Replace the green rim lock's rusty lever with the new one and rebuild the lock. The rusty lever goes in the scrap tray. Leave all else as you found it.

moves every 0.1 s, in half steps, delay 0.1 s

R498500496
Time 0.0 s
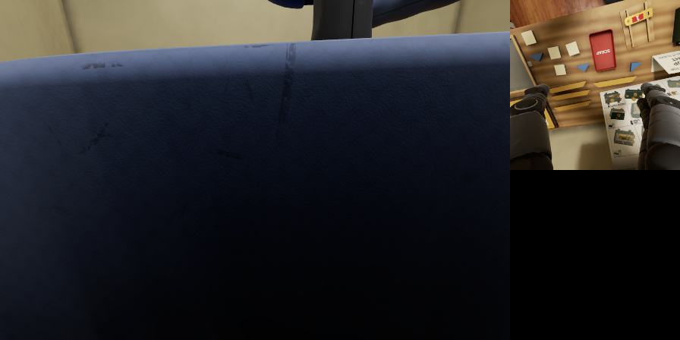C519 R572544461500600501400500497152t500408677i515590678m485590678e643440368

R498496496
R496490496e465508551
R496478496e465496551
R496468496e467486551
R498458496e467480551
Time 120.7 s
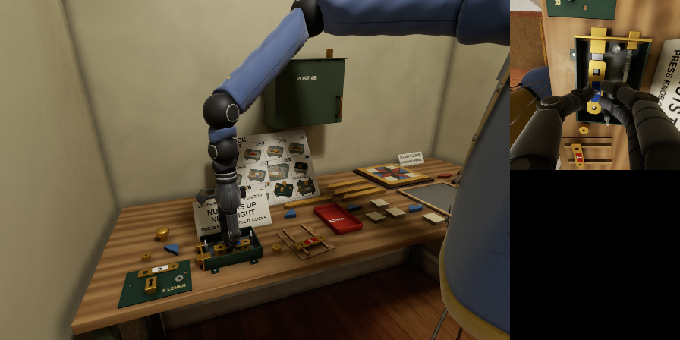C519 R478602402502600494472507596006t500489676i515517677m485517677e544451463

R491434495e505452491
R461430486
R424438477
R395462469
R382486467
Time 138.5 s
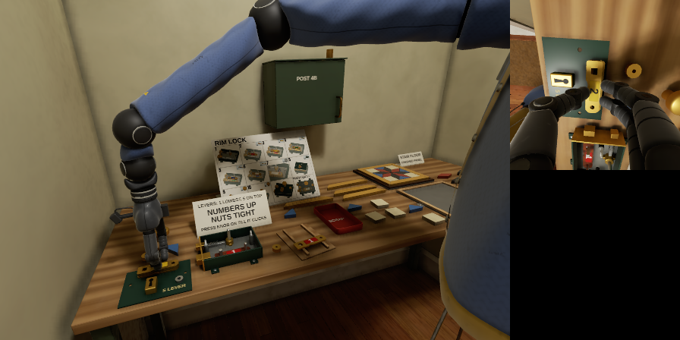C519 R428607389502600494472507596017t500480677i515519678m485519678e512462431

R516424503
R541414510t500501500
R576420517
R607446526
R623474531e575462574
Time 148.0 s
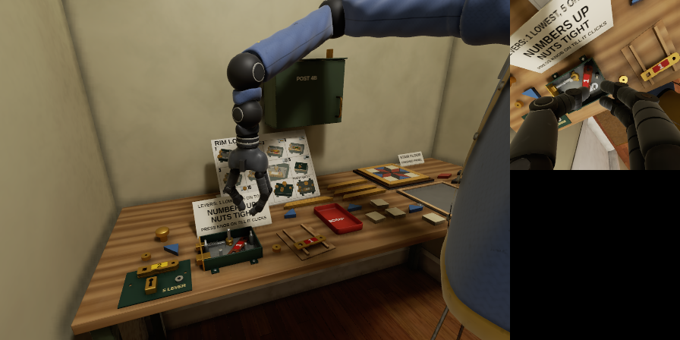C519 R488582410496600502595505469017t500480677i515518678m485519678e564452475

R477568486500506502500e469556489
R493548495e490540499
R502524498
R504508498
hold
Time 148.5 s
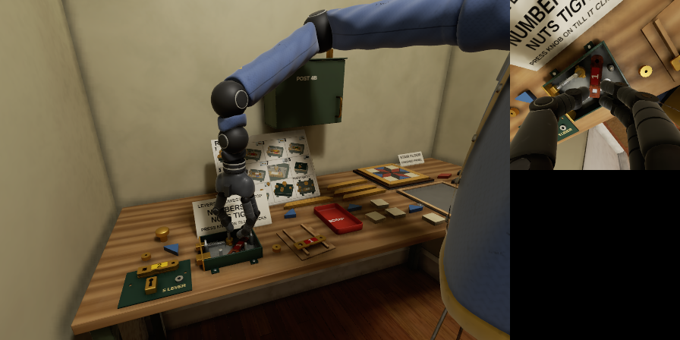C519 R481597406495600502593505464017t500480677i515518678m485519678e554462472

hold
hold
hold
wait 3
R500510498498500502500
R500524500494502505500
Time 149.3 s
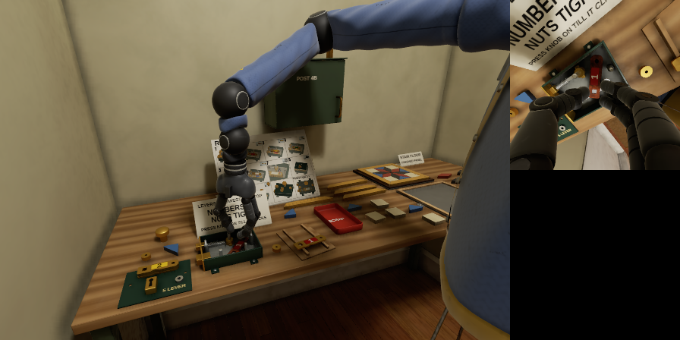C519 R482597406495600502593506464017t500480677i515518678m485519678e555462472

R502532500494502505500
R502528502494502505500
R502516498
hold
hold
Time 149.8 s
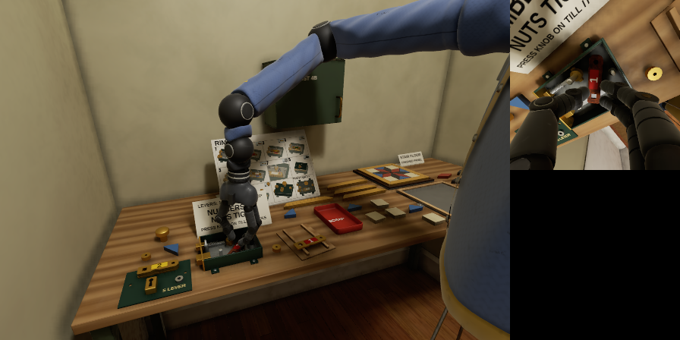C519 R482604406492600497592507463017t500480677i515518678m485519678e559469475

hold
R500498498
hold
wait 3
R498504496500500496500
R496512496497500492500
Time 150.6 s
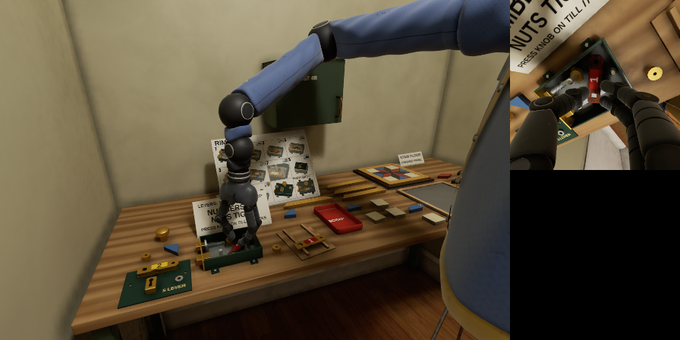C519 R482603406492600498592507462017t500480677i515518678m485519678e559469475

R498516496497500492500
R500516498
R502514498
R500512498
R500512498
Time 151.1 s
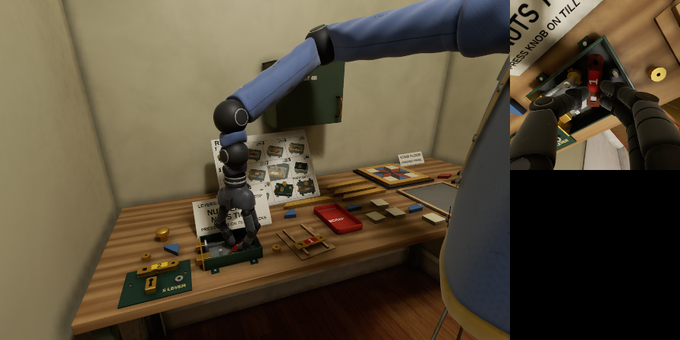C519 R481608406496600496593502462017t500480677i515518678m485519678e556472473

R500512498
hold
R500502496
Rm500499500
Rt500501499
Ri500501500
R500498498
R500496498m500500501
hold
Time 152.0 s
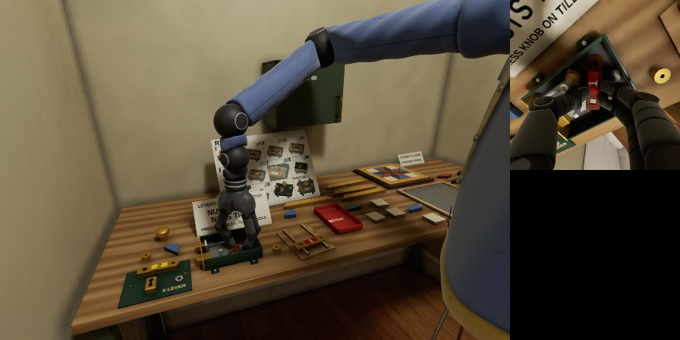C519 R481610406496600496593502463016t500480676i515518678m485518678e556474473

hold
Rt500504500i500496500m500494500
hold
Ri500495500m500494499
Rt500499500i500495500m500499499
Rt500499500i500499500
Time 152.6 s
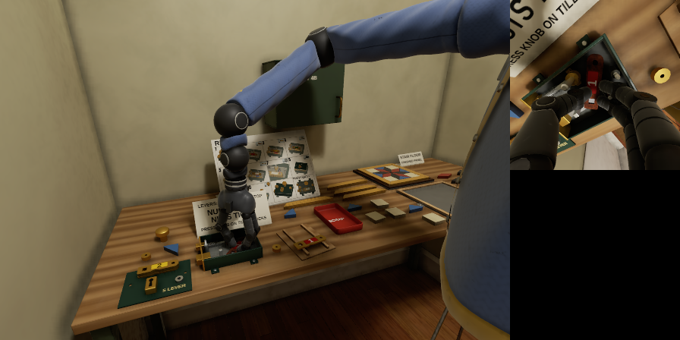C519 R481610406496600496593502462009t500483676i515515678m485514679e556473473

Rt500505498i500497498m500496498
Rm500496499
Rm500496499
Rt500506498m500496499
Ri500498500
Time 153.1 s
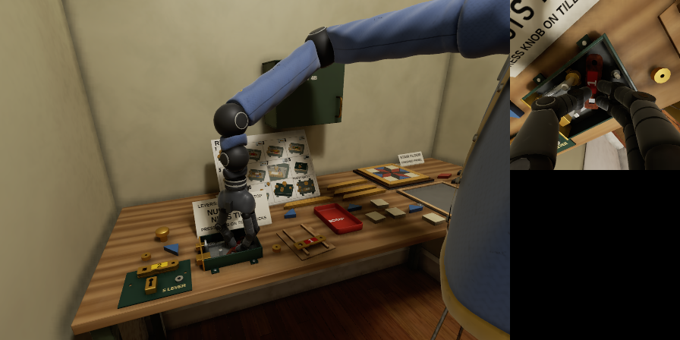C519 R481610406496600496593502462007t500483676i515512677m485512677e556473473

Rt500507498i500497500m500495499
hold
R502498498t500509497i500496499m500494498
hold
R500496498t500510496i500495498m500493497
hold
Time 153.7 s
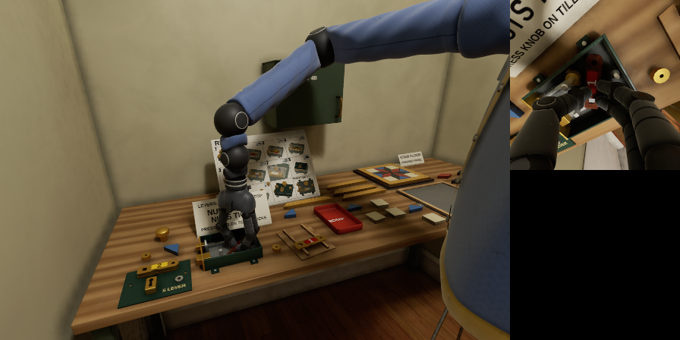C519 R481609406496600496593502462006t500483677i515512677m485512678e556473473

R500496496t500511495i500494497m500492497
Rt500512495i500493497m500491497
Rt500513494m500490496
hold
Rt500514493i500491496m500489495
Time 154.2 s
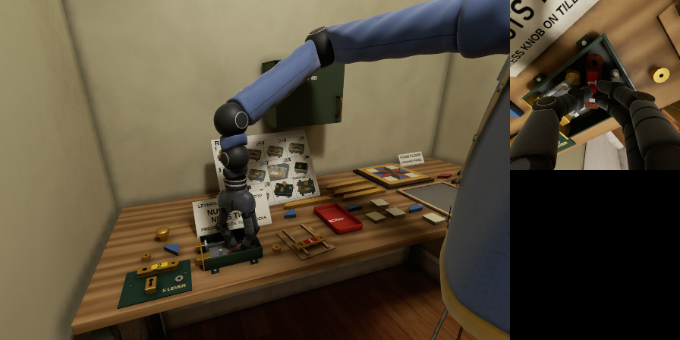C519 R481609406496600496593502462006t500484676i515512677m485512678e556473473

hold
R500492498t500516493i500490496m500488495
R500486498e500486500
R500480498t500517492i500489495m500487494e502482502
R500476498
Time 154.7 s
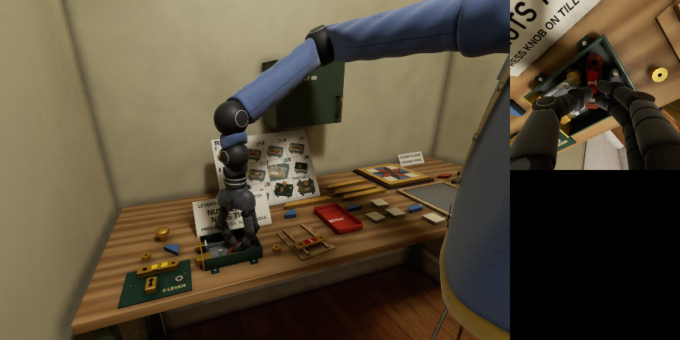C519 R481608406496600496593502462006t500484676i515513678m485512678e556472473

R502478498t500518491i500487494m500485493
R500478498
R500482498t500520491i500486494m500484493
R500488496
Rt500521490i500485493m500483492
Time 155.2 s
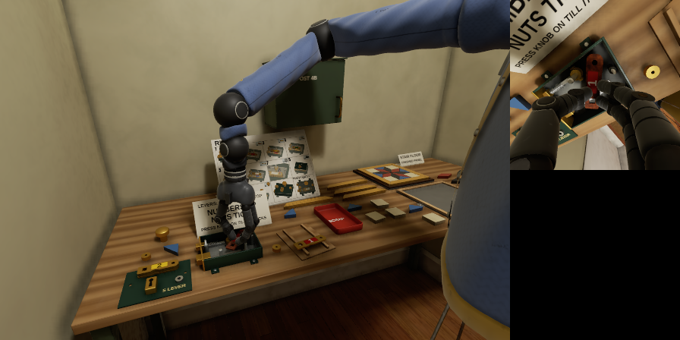C519 R481603406496600496593502462006t500484676i515513678m485512678e557468474

hold
Rt500523489i500484493m500482492
R500490498504500502500
R500478498510500503500t500524488i500483492m500481491
R502458496510500503500
R502442496506500501500t500525487i500482491m500479490
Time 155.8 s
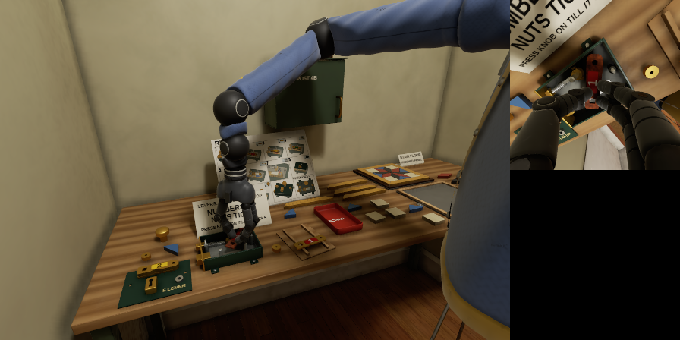C519 R481601406495600499593505463006t500484676i515513678m485512678e556466473

R514426503504498500500
R537416511502492498500t500527486i500481490m500478489e542442518
R562426522500486498500e567442528
R585454530500482498500t500528485i500479490m500477489
R600480537500478498500
